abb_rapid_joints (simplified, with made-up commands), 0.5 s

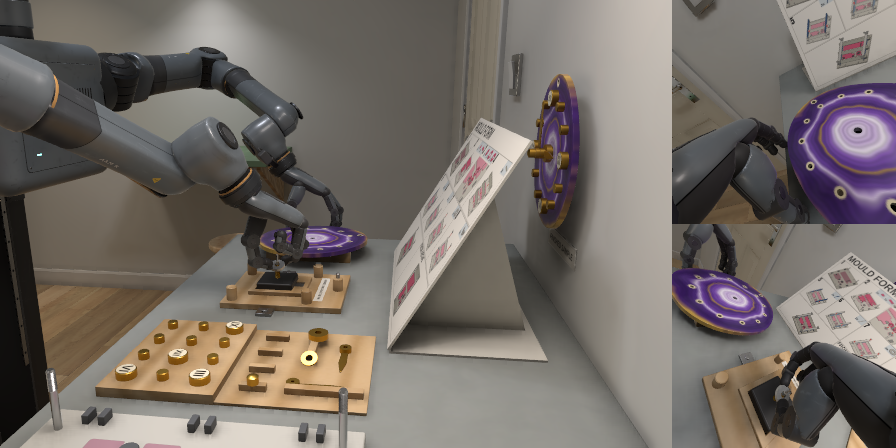R joints 82 70 -101 126 43 -39 64, 531 -78 31, 0 -1 -100, 83 56 0, 8, tips 17 28 108, 25 60 109, 6 45 63, -14 43 56. L joints 62 90 -76 120 -128 53 -97, 510 256 11, 3 -12 -99, -95 -32 1, 82, tips 17 3 123, 28 -96 125, 6 -96 125, -17 -96 121. Torso joints 624. Base. Camera 765 -876 313, -17 95 -25, 98 18 0
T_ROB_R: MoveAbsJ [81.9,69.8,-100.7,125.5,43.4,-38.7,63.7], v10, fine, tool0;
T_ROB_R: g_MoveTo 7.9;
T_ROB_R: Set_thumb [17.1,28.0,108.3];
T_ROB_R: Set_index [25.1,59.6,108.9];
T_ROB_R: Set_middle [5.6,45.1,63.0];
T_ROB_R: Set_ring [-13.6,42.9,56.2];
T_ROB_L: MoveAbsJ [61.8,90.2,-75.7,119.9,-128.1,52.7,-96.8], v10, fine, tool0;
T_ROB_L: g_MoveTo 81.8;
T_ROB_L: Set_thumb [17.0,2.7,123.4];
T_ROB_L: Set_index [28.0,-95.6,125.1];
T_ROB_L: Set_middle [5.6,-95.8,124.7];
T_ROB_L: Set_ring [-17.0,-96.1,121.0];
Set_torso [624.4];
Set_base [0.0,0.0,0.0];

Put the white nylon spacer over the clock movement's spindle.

T_ROB_R: MoveAbsJ [79.5,68.5,-100.7,124.1,40.4,-38.2,64.8], v40, fine, tool0;
T_ROB_R: g_MoveTo 0.0;
T_ROB_R: Set_thumb [17.9,31.8,106.2];
T_ROB_R: Set_index [25.2,55.6,107.3];
T_ROB_R: Set_middle [5.6,45.1,62.9];
T_ROB_R: Set_ring [-13.5,42.9,56.1];
T_ROB_L: MoveAbsJ [61.8,90.1,-75.7,119.8,-128.1,52.7,-96.8], v10, fine, tool0;
T_ROB_L: g_MoveTo 81.5;
T_ROB_L: Set_thumb [17.1,2.5,124.0];
T_ROB_L: Set_index [27.7,-95.8,125.1];
T_ROB_L: Set_middle [5.6,-95.6,124.6];
T_ROB_L: Set_ring [-17.1,-95.9,121.0];
